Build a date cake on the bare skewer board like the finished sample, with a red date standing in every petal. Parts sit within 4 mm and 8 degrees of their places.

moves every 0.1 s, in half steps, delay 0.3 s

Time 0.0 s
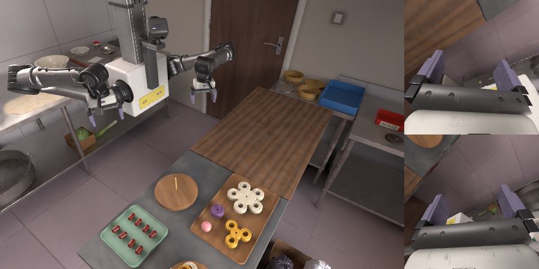C539 R410642442504600498410503456094e331612463 L503658507499600498403498478094e534626583

hold
R500498500 L500498500
R500492500e500492500 L500492500e500492500
R500486500e500484500 L500486500e500484500
R500478500e500478500 L500478500e500478500
R500472500e500472500 L500472500e500472500
R500464500e500464500 L500464500e500464500
R500458500e500460500 L500458500e500460500
R500452500e502456501 L500452500e498456499
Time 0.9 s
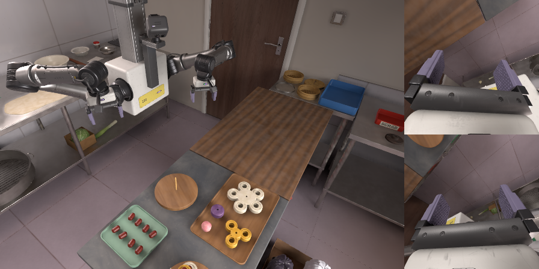C539 R410638442504600498410503456094e331608463 L503655507499600498403498478094e533621583

R500450500e502456501 L500450500e498454499
R500454500e502456501 L500454500e498456499
R500458500e500458500 L500460500e500458500
R500460500e500460500 L500460500e500460500
R500460500e500460500 L500460500e500460500
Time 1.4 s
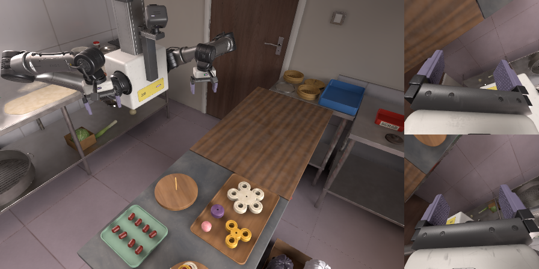C539 R410626442504600498410503456094e331596464 L503642507499600498403498478094e533609583

R500460500e500460500 L500460500e500460500
R500462500e500460500 L500460500e500460500
R500464500e498462499 L500462500e500462500
R500460500e500460500 L500460500e500460500
R500460500e500460500 L500460500e500460500
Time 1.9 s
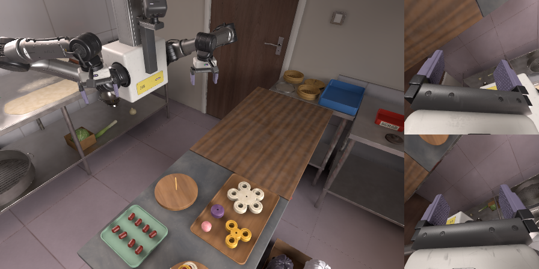C539 R410615442504600498410503456094e331585464 L503631507499600498403498478094e533598583

R500460500e500460500 L500462500e500460500
R500458500e500460500 L500460500e500460500
R500458500e500460500 L500458500e500460500
R500460500e500460500 L500458500e500460500
R500462500e500460500 L500462500e500460500
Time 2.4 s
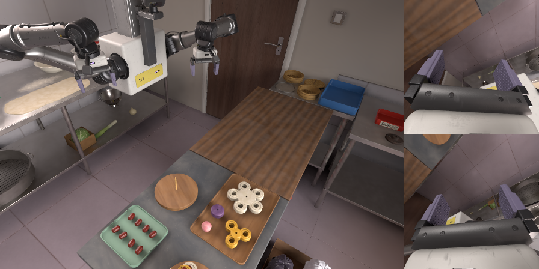C539 R410605442504600498410503456094e331576463 L503621507499600498403498478094e533590583

R500462500e500460500 L500462500e500460500
R500462500e500460500 L500462500e500460500
R500462500e500462500 L500462500e500462500
R500462500e500462500 L500462500e500462500
R500460500e500460500 L500460500e500460500
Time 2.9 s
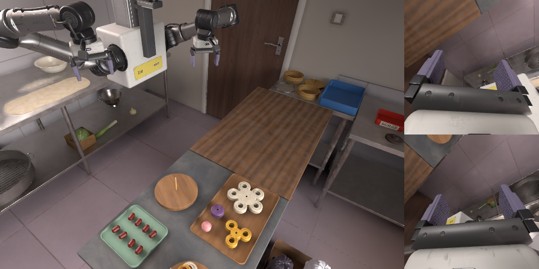C539 R410593442504600498410503456094e331563464 L503609507499600498403498478094e533576583

R500460500e500460500 L500460500e500460500
R500462500e500462500 L500462500e500462500
R500462500e500462500 L500462500e500462500
R500460500e500460500 L500460500e500460500
R500460500e500460500 L500460500e500460500
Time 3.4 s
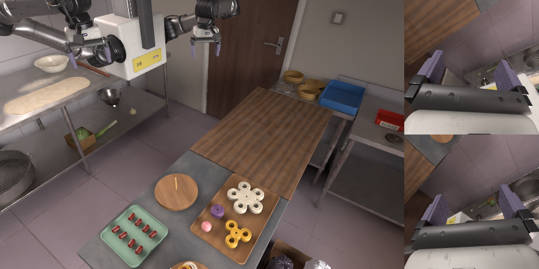C539 R410582442504600498410503456094e331552464 L503598507499600498403498478094e533566583

R500460500e500460500 L500460500e500462500
R500462500e500462500 L500462500e500462500
R500462500e500462500 L500462500e500462500
R500462500e501462498 L500462500e500462500
R500462500e500462500 L500462500e500460500
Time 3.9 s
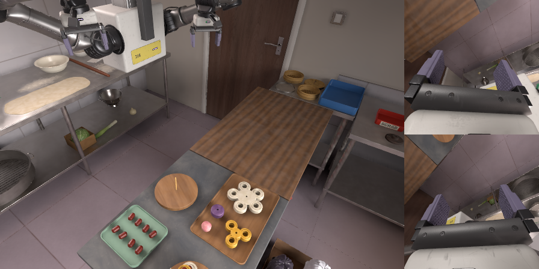C539 R410572442504600498410503456094e331543464 L503589507499600498403498478094e533557583

R500464500e500462500 L500464500e500462500
R500462500e500462500 L500462500e500462500
R500464500e498464499 L500464500e501464498
R500470500e498464496 L500470500e503466500
R500478500e497472497 L500478500e503472500
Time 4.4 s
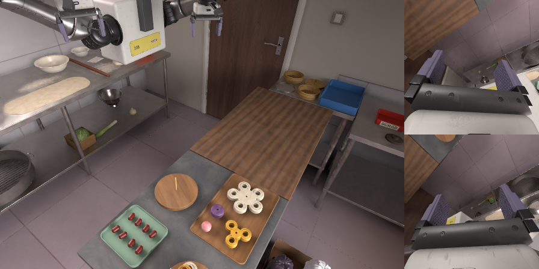C539 R410562442504600498410503456094e331533464 L503578507499600498403498478094e533547583

R500486500e498482499 L500486500e500482500
R500494500
hold
L500498500
hold
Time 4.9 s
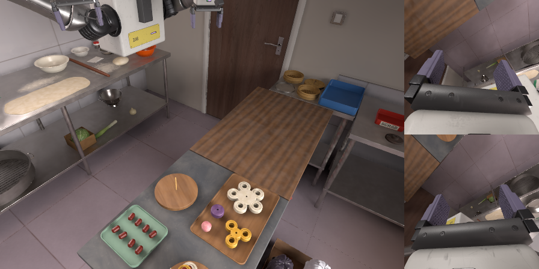C539 R410555442504600498410503456094e331525463 L503571507499600498403498478094e534539583

hold
hold
B504500501
B513500505
B526500509
B538499513
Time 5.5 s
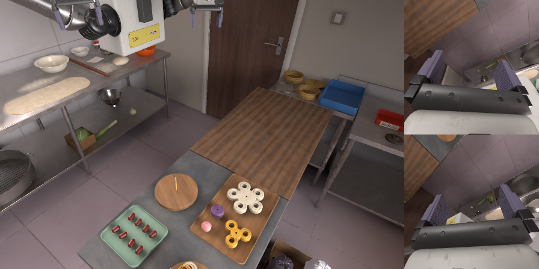C539 R410555442504600498410503456094e331525463 L503571507499600498403498478094e534538583

B548499517
R501498498 B555499520
B560497522
B563496522
B564495523
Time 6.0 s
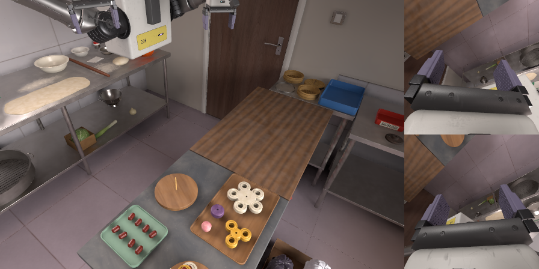C539 R431555431504600499412503452094e355525446 L521571501499600498404498473094e551538577

B562494522
B557494521
B550494518
B542494515
B532495512
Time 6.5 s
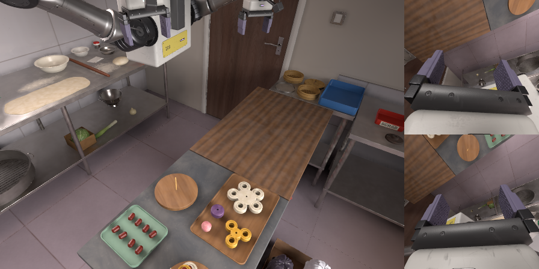C539 R467555414504600499416503445094e386525425 L552571490499600498406498466094e572538569

B521496508
hold
hold
hold
hold
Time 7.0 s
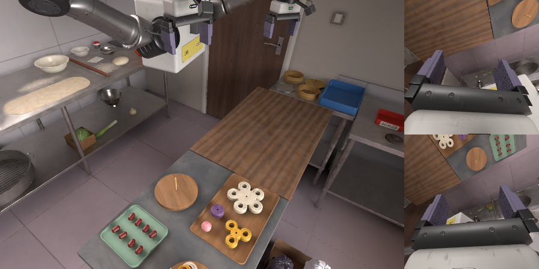C539 R492555403504600499419503441094e410525410 L572571483499600498408498461094e588538563

hold
hold
hold
R501502498
R504508493500504500500
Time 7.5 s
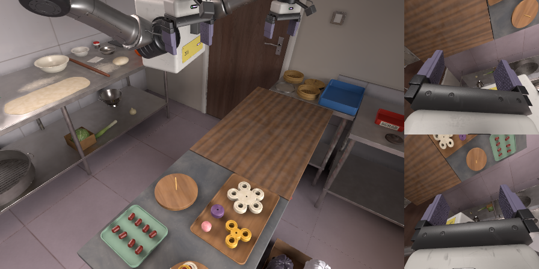C539 R491555403505600499419503441094e409525410 L571571483499600498408498461094e588538563

R506520484497508500500
R507530474494510500500
R510542467494512500500e508504491
R513552458493516502500e511502491
R511564451490520502500e510508488
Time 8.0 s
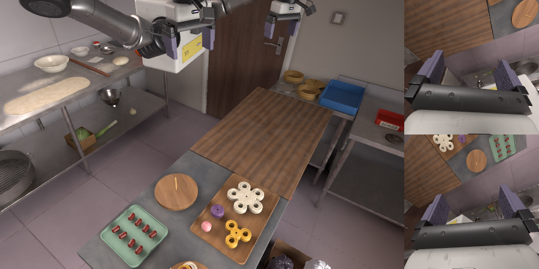C539 R492559400504600497417502445094e410526409 L572571483499600498408498461094e588538563

R507576446489522501500e512512484
R504586443487520500500e513514482
R501598440486520501500e514516481
R494608439485520503500e515518479
R487618441483518501500e515520479
